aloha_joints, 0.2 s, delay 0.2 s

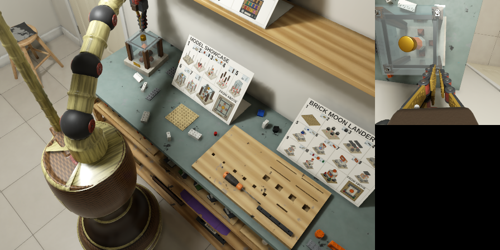R joints -40 54 8 41 0 76 -159, 655 529 188, 0 0 -100, -33 94 0, 7. Torso joints 212. Base. Camera -54 -830 1298, 35 47 -81, 79 -61 -1
[-0.701, 0.934, 0.142, 0.724, 0.000, 1.330, -2.780, 0.06, 0.212, 0.000, 0.000, 0.000]

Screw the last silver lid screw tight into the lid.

[-0.698, 0.915, 0.153, 0.746, -0.001, 1.316, -1.802, 0.00, 0.212, 0.000, 0.000, 0.000]
